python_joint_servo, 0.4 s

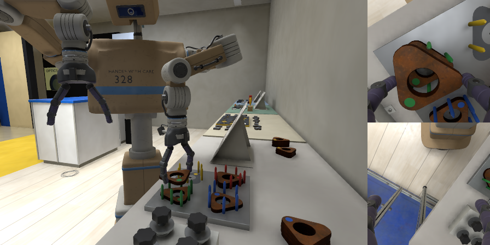R joints 115 19 -101 102 -82 22 82, 375 -165 267, 0 0 -100, 0 100 0, 126, tips 0 -74 146, 0 74 147. L joints 92 4 -112 84 -69 4 116, 385 102 89, 0 1 -100, -58 81 1, 87, tips 0 53 147, 0 -51 147. Torso joints 615. Base. Camera 984 -7 352, -96 21 -17, 21 98 0
right.servo_j([2.007, 0.335, -1.763, 1.783, -1.440, 0.385, 1.435])
right.gripper.move(0.126)
right.move_thumb(0.000, -0.074, 0.146)
right.move_index(0.000, 0.074, 0.147)
left.servo_j([1.603, 0.076, -1.949, 1.474, -1.207, 0.062, 2.024])
left.gripper.move(0.087)
left.move_thumb(0.000, 0.053, 0.147)
left.move_index(0.000, -0.051, 0.147)
torso.move(0.615)
base.move(0.000, 0.000, 0.000)

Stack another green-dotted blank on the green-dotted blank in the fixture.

left.servo_j([1.587, 0.082, -1.954, 1.462, -1.194, 0.056, 2.008])
left.gripper.move(0.072)
left.move_thumb(0.000, 0.033, 0.146)
left.move_index(0.000, -0.021, 0.144)
